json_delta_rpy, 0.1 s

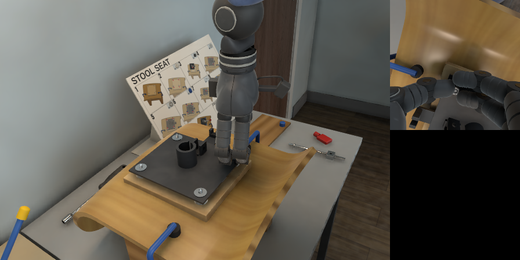R 395 -585 233, -1 0 -100, 56 83 0, 0, tips 0 -12 159, 15 6 158, -15 13 161. Base. Camera 601 -107 625, -21 -81 -54, -95 29 -7

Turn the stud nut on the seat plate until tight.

{"arm": {"position": {"x": 0.8, "y": 0.5, "z": 0.0}, "rotation": {"roll": 0.2, "pitch": 0.0, "yaw": -10.1}}}
